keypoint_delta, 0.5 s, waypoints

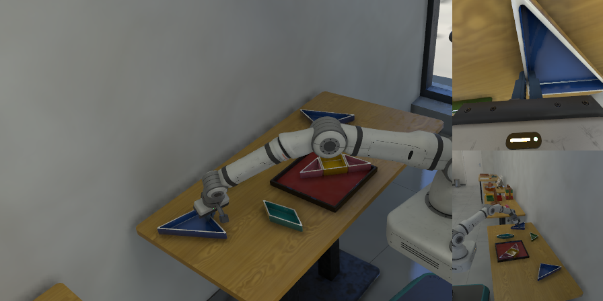R -213 1102 1296, -23 89 38, -86 -1 -51, 5. Base. Camera 1127, -8 54 84, 99 14 0

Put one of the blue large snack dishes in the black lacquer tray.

R527439507500500497508500503 B500500500
